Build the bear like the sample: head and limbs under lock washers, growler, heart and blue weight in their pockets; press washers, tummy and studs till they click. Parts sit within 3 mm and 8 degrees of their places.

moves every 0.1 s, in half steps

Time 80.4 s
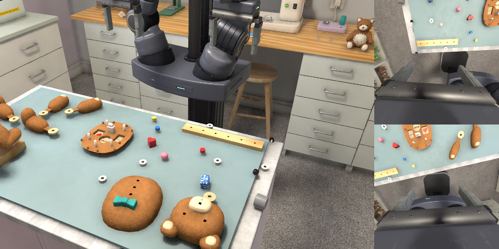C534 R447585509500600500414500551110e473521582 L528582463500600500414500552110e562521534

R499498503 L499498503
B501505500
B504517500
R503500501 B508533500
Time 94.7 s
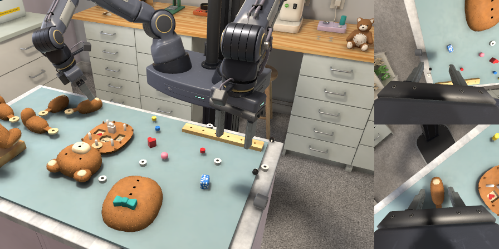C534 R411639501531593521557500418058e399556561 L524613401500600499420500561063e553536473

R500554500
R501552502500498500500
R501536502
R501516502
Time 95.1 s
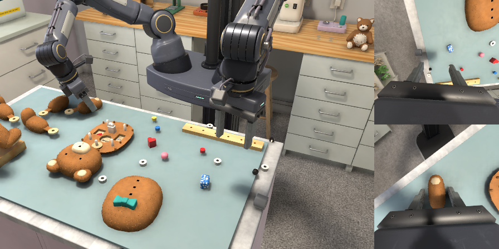C534 R411650501531592522558500418058e397561559 L524613401500600499420500561063e553536473

hold
hold
hold
R501500502500500500460
R501500502500500500460
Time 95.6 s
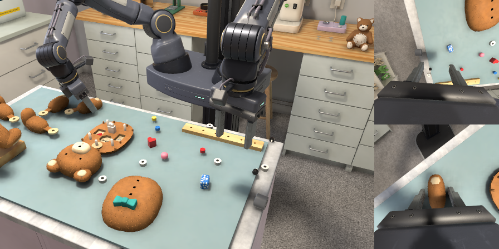C534 R411650501531593522558500418058e397561558 L524613401500600499420500561063e553536473

R501498502500500500460
hold
R503498501500500500460
R503498501500500500460
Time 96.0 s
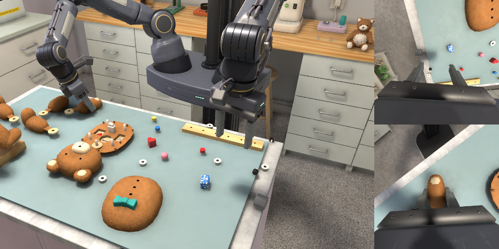C534 R411650501531593522558500418040e397561558 L524613401500600499420500561063e553536473

R502494499
R508472492498504501500
R517450480498508501500
R539444453500520500500e515488479
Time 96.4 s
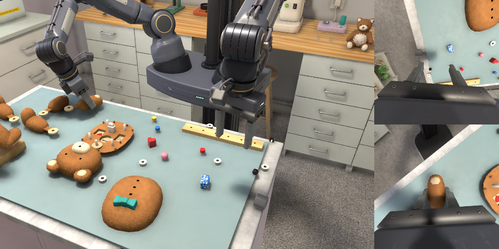C534 R413645498531593521555500417040e398559558 L524613401500600499420500561063e553536473

R560452427500530500500e517496458
R574464412500536500500
R578474406500538500500
R577480405500538500500
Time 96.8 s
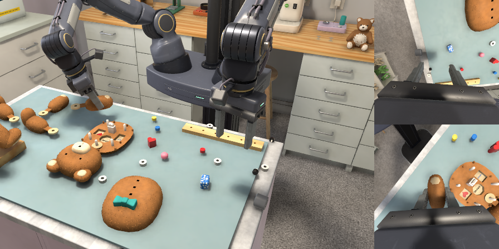C534 R428637481535593513533501406040e403558548 L524613401500600499420500561063e553536473

R578480402500540500500
R578480402498540501500
R575480405497540499500
R575482405497540499500
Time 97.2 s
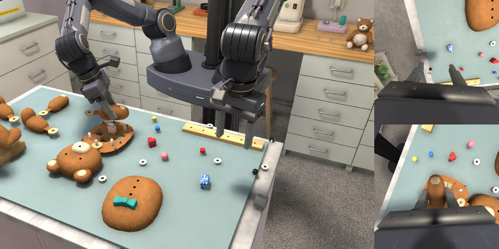C534 R445633459538593502504500400040e412558534 L524613401500600499420500561063e553536473

R573488406500538500500
R568512415500534500500
R554536432498528501500
R532552458498518501500
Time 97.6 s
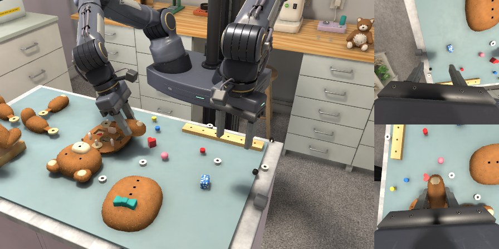C534 R459635441537593493478501402040e423562520 L524613401500600499420500561063e553536473

R513550484498508501500
R503532497
R499510503
hold
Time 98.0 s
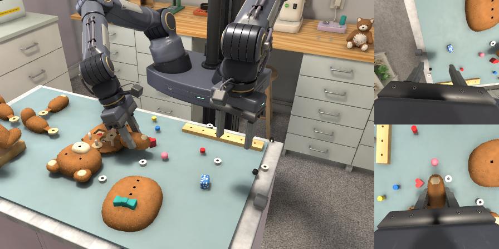C534 R461642438536593491475500403040e424566518 L524613401500600499420500561063e553536473

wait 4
R500498504
hold
hold
R499498503
hold
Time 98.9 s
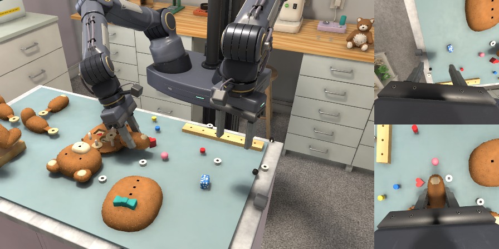C534 R461642438536593491475500403040e424565518 L524613401500600499420500561063e553536473

R499502503500502500500
R498508501
R498512501
R500512500
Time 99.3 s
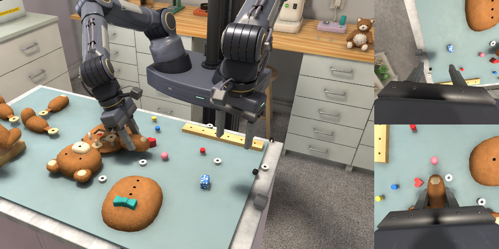C534 R461644438536593491474500403040e424566517 L524613401500600499420500561063e553536473

R501512502
R499514503
R499518503
R499518503
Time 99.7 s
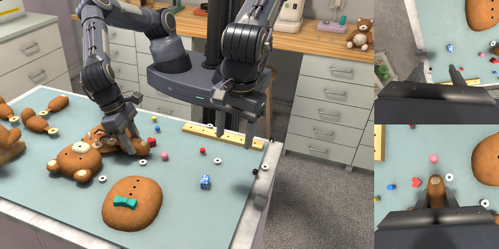C534 R461648438536593491474500403040e424568517 L524613401500600499420500561063e553536473

R501514502
R501510502
R499506503
hold
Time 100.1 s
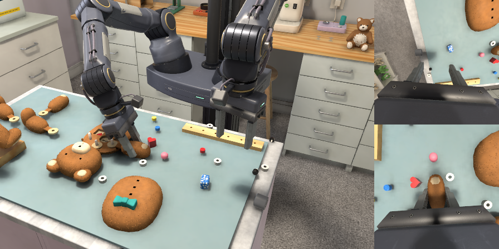C534 R461650438536593490474500403040e423569516 L524613401500600499420500561063e553536473

hold
R499500503500500500518
hold
hold
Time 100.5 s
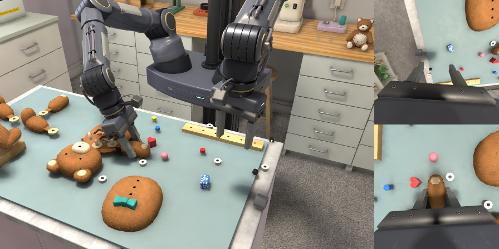C534 R461650438537593491474500403051e423570516 L524613401500600499420500561063e553536473

hold
hold
hold
R501480502
R501450502
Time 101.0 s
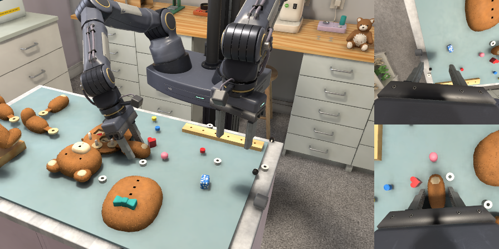C534 R461649438536593491474500403058e423569516 L524613401500600499420500561063e553536473

R491434510501506502500e495470519
R475440524502516504500
R450456541502530506500
R425472560504546509500
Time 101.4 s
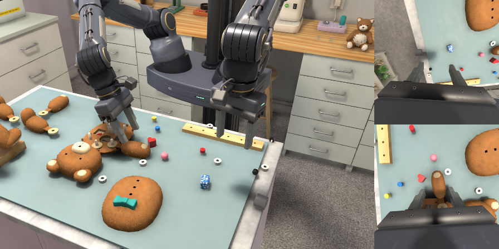C534 R455637442533594487463500407058e421559524 L524613401500600499420500561063e553536473

R409486573507554510500
R403494580508558509500
R402496581508560509500
R406498581510560509500
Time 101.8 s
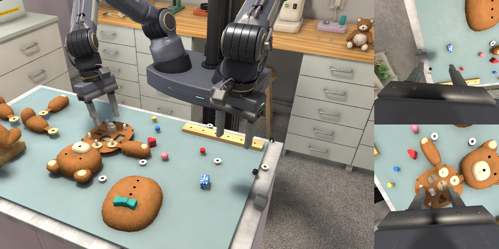C534 R435635458519596481428500431058e418546540 L524613401500600499420500561063e553536473

R405498584512560508500
R406498581511558506500
R406496581513558505500
R405496584515558505500
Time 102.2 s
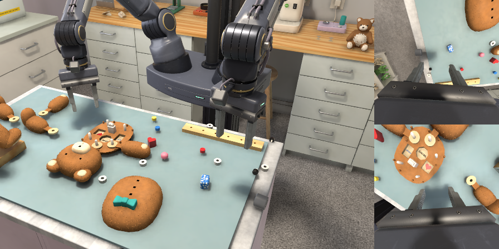C534 R414635475506599484405501469058e419538552 L524613401500600499420500561063e553536472

R406496585514560503500
R408498585513560501500
R412500580513556501500
R411502581514556498500
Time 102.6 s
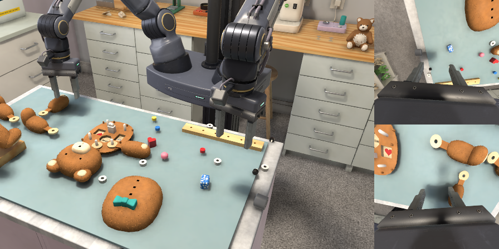C534 R394635493500600493401501513058e419535559 L524613401500600499420500561063e553536473

R425508569510548498500
R448522552508536499500
R472522531506520500500
R488512514502508499500
